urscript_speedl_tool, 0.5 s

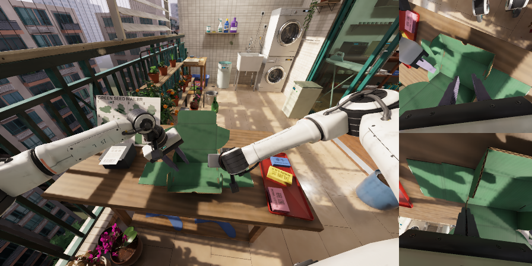R 91 484 413, -3 76 65, -100 -2 -2, 2. L -77 443 357, 34 93 16, -82 37 -43, 39. Base. Head -18 38. Camera 1363, 0 61 79, 100 0 0

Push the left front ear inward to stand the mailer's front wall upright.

speedl(in_tool([0.000, 0.000, 0.000, 0.00, 0.00, 0.00]), a=5) # right
rq_move(255) # right
speedl(in_tool([0.038, 0.067, -0.056, -0.01, 0.02, -1.62]), a=5) # left
rq_move(113) # left
set_base([0.000, 0.000, 0.000])
set_head([0.00, 0.00])
